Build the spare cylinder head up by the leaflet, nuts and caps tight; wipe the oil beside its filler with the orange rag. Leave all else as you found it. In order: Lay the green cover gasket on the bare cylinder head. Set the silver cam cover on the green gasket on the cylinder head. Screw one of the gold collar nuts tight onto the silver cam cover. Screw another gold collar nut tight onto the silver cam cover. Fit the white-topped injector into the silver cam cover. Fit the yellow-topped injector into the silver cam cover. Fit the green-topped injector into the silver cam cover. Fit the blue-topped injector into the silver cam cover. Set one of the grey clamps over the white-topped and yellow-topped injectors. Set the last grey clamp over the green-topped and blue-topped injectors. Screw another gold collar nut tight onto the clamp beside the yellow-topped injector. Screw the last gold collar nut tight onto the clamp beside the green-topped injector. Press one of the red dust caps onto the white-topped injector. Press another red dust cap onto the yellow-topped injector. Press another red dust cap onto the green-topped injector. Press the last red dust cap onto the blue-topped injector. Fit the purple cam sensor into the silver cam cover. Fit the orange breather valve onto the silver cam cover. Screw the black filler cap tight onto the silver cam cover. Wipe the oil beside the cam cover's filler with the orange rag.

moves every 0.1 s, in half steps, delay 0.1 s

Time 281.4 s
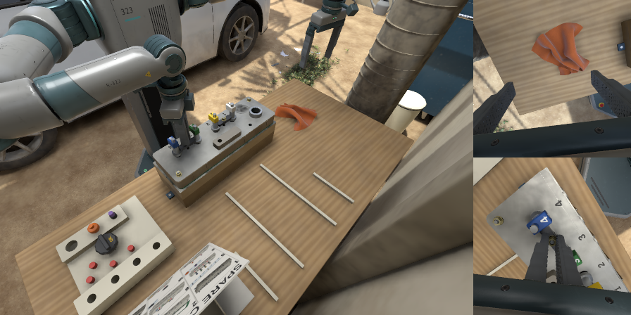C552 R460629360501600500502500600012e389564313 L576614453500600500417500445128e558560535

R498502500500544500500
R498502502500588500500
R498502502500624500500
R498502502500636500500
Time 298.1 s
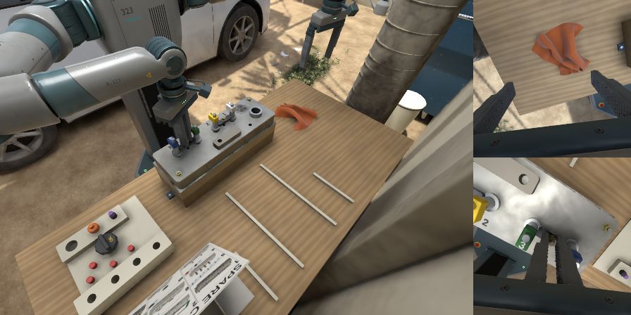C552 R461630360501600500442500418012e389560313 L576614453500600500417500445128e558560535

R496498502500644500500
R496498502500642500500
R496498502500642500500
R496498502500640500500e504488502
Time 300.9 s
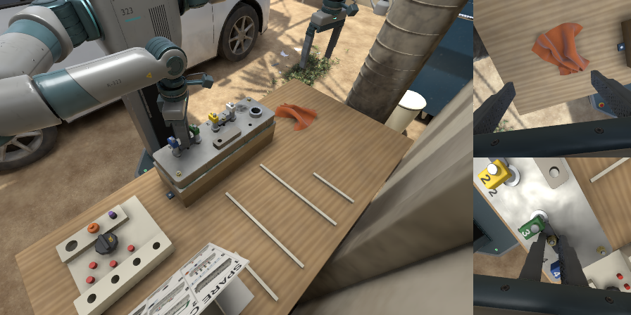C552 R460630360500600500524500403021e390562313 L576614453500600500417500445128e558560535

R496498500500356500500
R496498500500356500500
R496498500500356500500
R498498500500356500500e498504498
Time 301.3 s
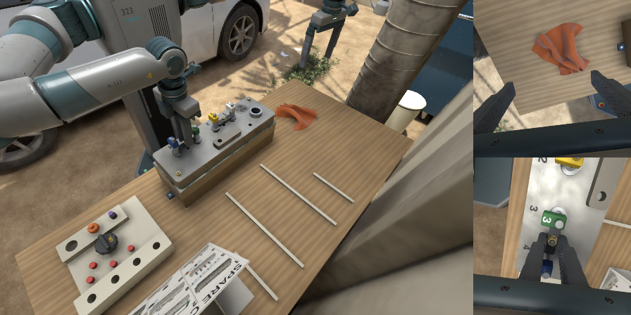C552 R460630360500600500587500450021e390563313 L576614453500600500417500445128e558560535

R498498500500356500500
R498498500500356500500
R498498502500358500500
R498500502500358498500
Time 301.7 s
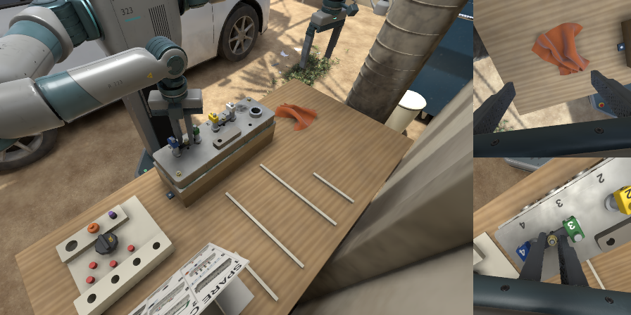C552 R460630360500600500596500528021e390564313 L576614453500600500417500445128e558560535

R498498500500356498500e498504500
R496500500500356500500
R496498500500356500500
R496498502500356500500
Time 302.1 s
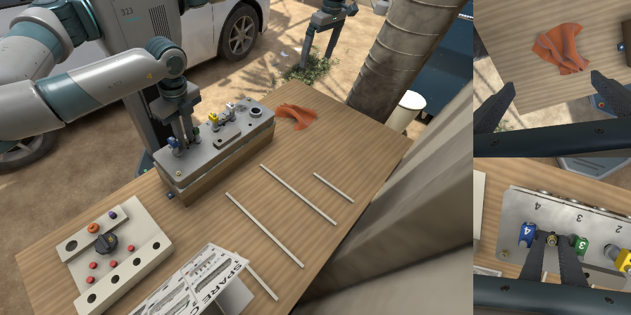C552 R460630360500600500546500589021e390565313 L576614453500600500417500445128e558560535

R498498500502374500500
R498500500500414500500
hold
hold
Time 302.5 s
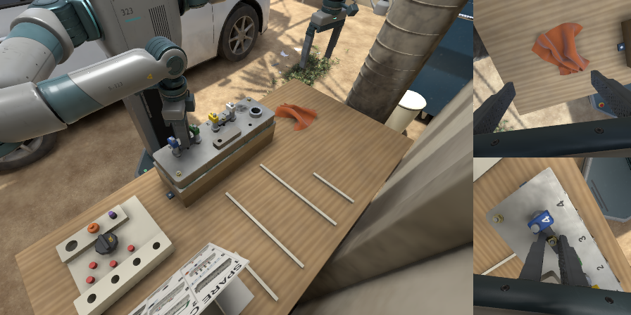C552 R460630360500600500492500600021e390566313 L576614453500600500417500445128e558560535

R498498502500496500479
hold
hold
hold
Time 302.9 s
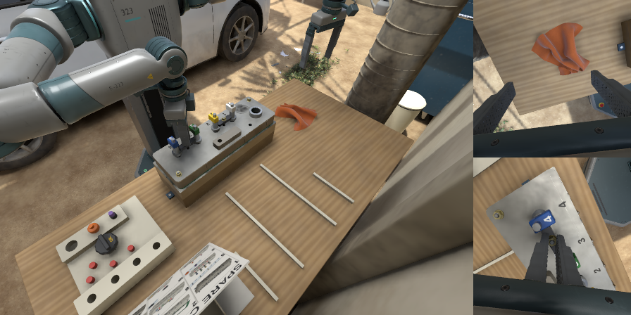C552 R460630360500600500490500600012e390566313 L576614453500600500417500445128e558560535

R496498500500518500500
R496498500500558500500e500496500
R496498500500600500500
R496498500500628500500
R498498500500640500500e500490500
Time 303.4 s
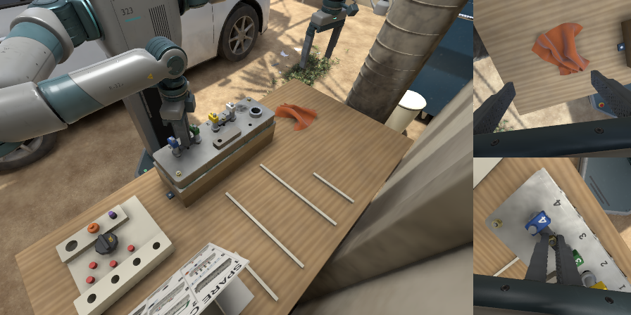C552 R460630360500600500524500597012e390565313 L576614453500600500417500445128e558560535

R498498500500642500500
R498498500500642500500
R498498500500642500500
R496498500500644500500
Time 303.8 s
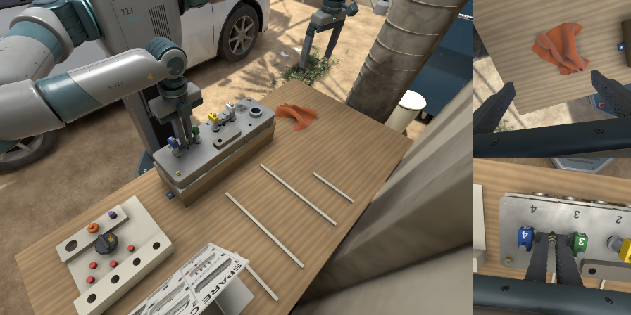C552 R460630360500600500586500551012e390564313 L576614453500600500417500445128e558560535

R496498500500644500500e498494500
R496498500498644500500
R496498500498644500500
R498498500500644500500
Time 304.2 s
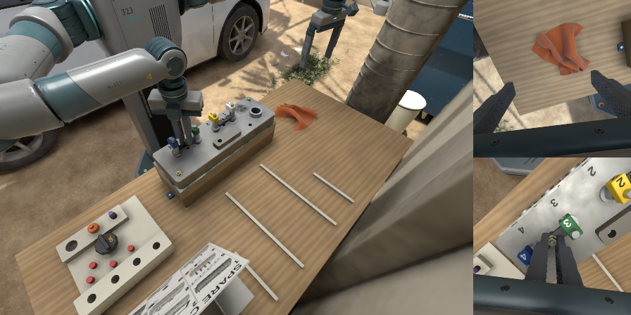C552 R460630360500600500596500474012e390563313 L576614453500600500417500445128e558560535

R498498500500644500500e500492500
R498498500500644500500
R498498500500642500500
R498498500500642500500
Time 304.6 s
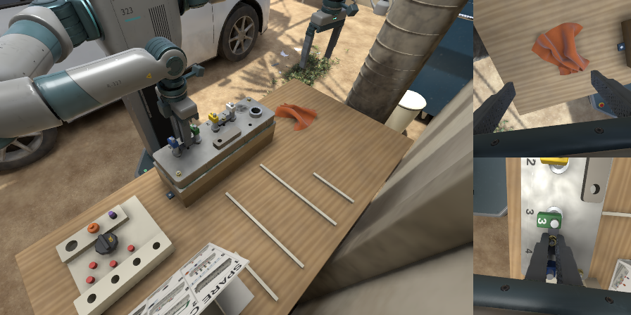C552 R460630360500600500548500412012e389562313 L576614453500600500417500445128e558560535

R496498500500644500500e504490502
R496498500500644500500
R496498500500644500500
R496498500500644500500
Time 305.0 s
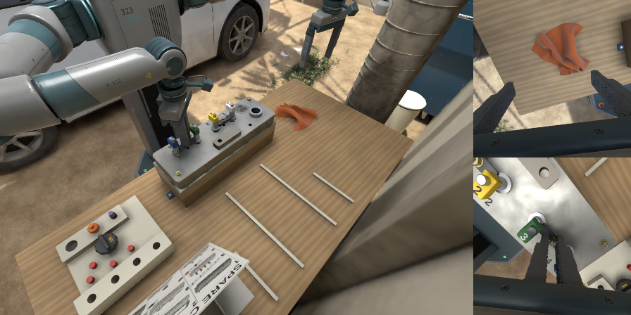C552 R460630360501600500470500405012e389561313 L576614453500600500417500445128e558560535

R496498500500644500500e504492502
R498498500500644500500
R498498500500642500500
R498498500500642500500
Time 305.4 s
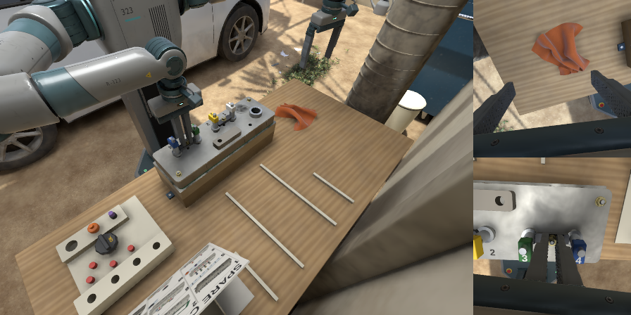C552 R460630360501600500410500456012e389560313 L576614453500600500417500445128e558560535

R496498500500642500500e504490502
R496498500500628500500
R496498500500586500500
R496498500500544500500
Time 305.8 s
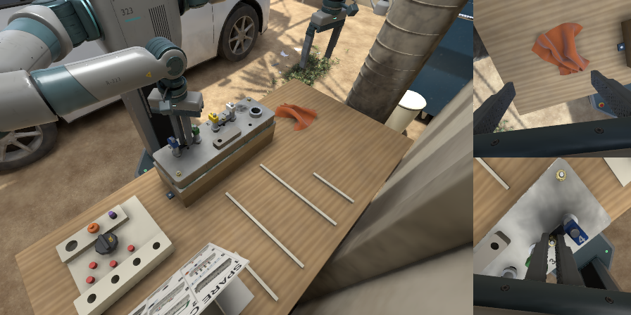C552 R460630360500600500405500530012e389558313 L576614453500600500417500445128e558560535

hold
hold
hold
R496498500500500500510
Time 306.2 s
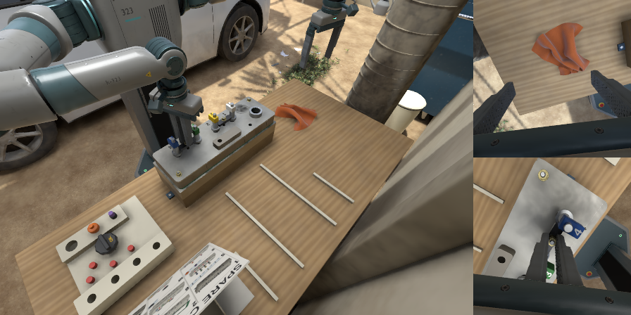C552 R460630360500600500409500541012e389558313 L576614453500600500417500445128e558560535

R496498500500500500509
R498498500500498500500
R498498502500464500500
R498498502500420500500
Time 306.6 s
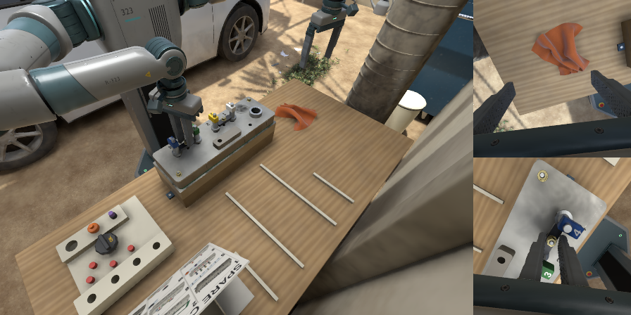C552 R460630360500600500408500540021e389558313 L576614453500600500417500445128e558560535

R498500502500382500500
R498500500500364500500e504508500
R498500500500358500500
R498498500500358500500
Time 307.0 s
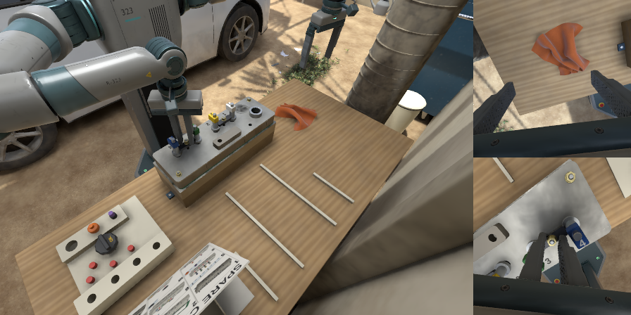C552 R460630360500600500402500479021e390560313 L576614453500600500417500445128e558560535

R496498500500356500500
R496498500500356500500e502506500
R496498500500356500500
R498498502500356500500
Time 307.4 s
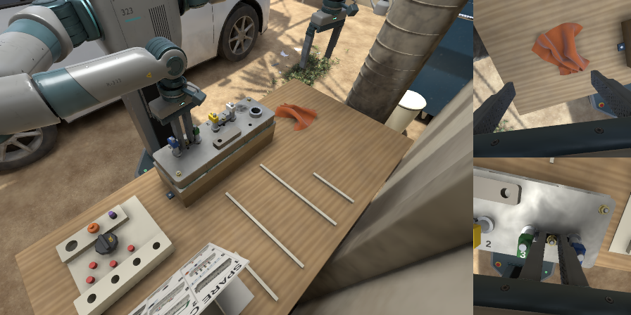C552 R460630360500600500447500415021e390561313 L576614453500600500417500445128e558560535

R498498502500356500500
R498500502500356500500e504506500
R498498500500358500500
R498498500500358500500
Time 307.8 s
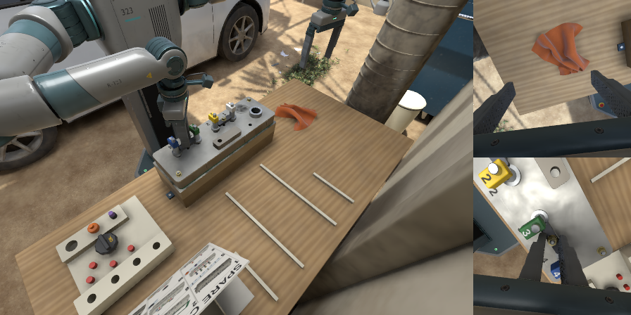C552 R460630360500600500525500403021e390562313 L576614453500600500417500445128e558560535

R498498500500358500500
R496498500500356500500
R496500500500356500500e502506500
R496500502500356500500
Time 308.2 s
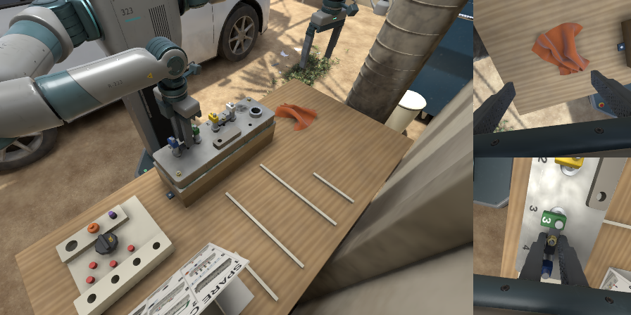C552 R460630360500600500587500451021e390563313 L576614453500600500417500445128e558560535

R498500502500356498500
R498498502500356498500
R498498500500356500500
R498498500500356500500e502502500
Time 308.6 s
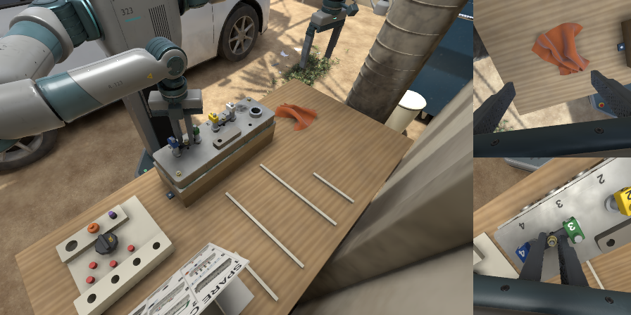C552 R460630360500600500596500529021e390565313 L576614453500600500417500445128e558560535

R498498500500356500500
R496498500500356500500
R496498500500358500500
R496498500500360500500
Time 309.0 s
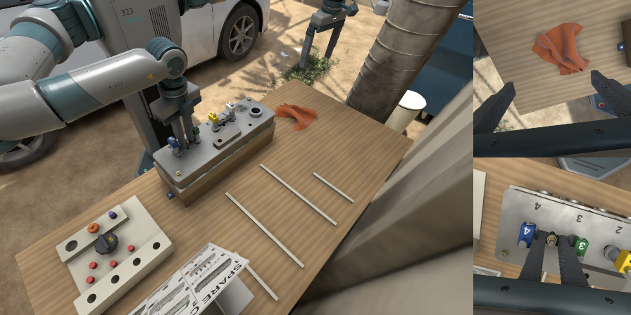C552 R460630360500600500545500589021e390565313 L576614453500600500417500445128e558560535

R498500500500394500500
R498500502500436500500
hold
R498498502500492500479
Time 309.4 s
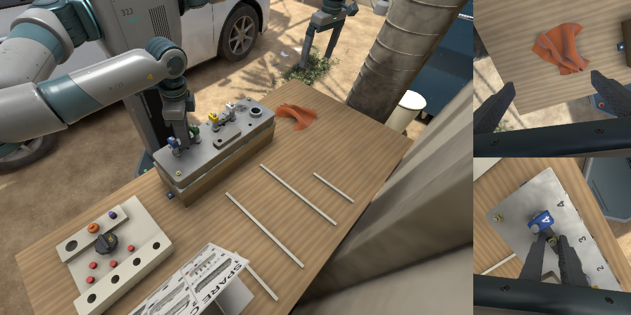C552 R460630360500600500491500600021e390566313 L576614453500600500417500445128e558560535

hold
hold
hold
R498498500500504500500
R498498500500536500500e500492500
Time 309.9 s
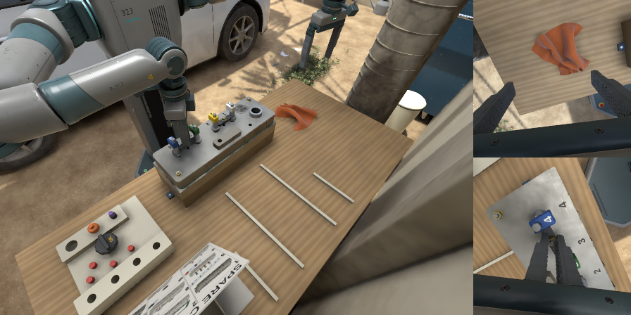C552 R460630360500600500490500599012e390566313 L576614453500600500417500445128e558560535

R498498500500580500500
R498498500500616500500
R498498500500634498500
R498498500500640498500
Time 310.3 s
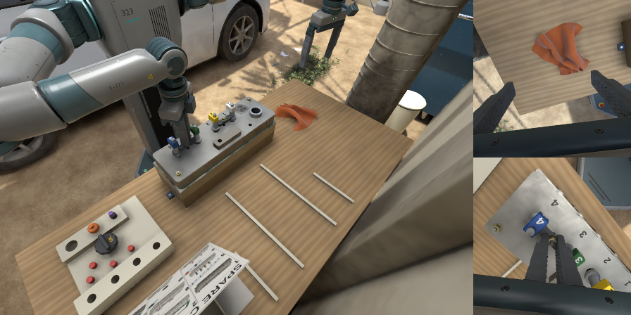C552 R460630360500600500532500595012e390565313 L576614453500600500417500445128e558561535

R498498500500642498500e498496500
R498498500500644500500
R498498500500644500500
R498498500500644500500e498490500
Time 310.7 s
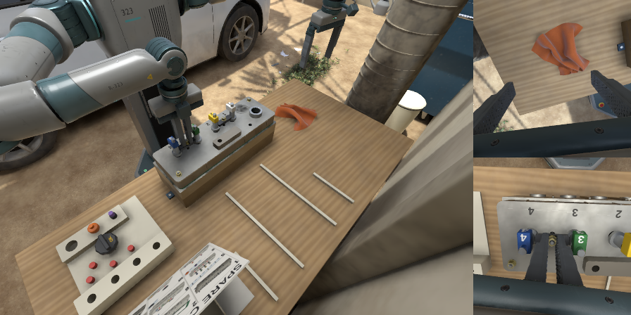C552 R460630360500600500590500543012e390565313 L576614453500600500417500445128e558560535

R498498500500642500500
R496498500500642500500
R496498500500644500500
R496498500500644500500
